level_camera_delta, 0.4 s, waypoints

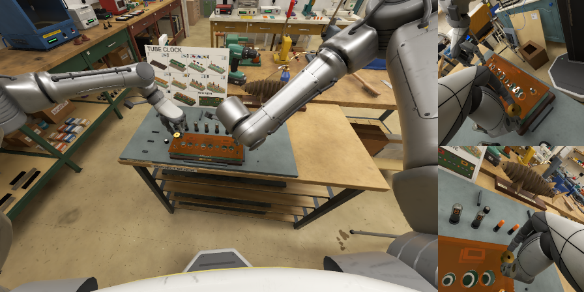R 85 466 424, 0 100 0, 56 0 83, 12, tips 15 30 134, 17 70 135, 7 48 69, -11 46 62. L -177 467 456, -1 100 0, -92 0 39, 12, tips 15 -31 133, 17 -70 135, 7 -49 69, -11 -46 62. Base. Head -4 50. Camera 554, 0 77 64, 100 0 0

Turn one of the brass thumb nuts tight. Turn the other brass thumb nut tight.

R500500500500412500502t500499500i500502500m500500501r500500501 L500500499501411500502t500501500i500498500m500500500r500500500 B500500500
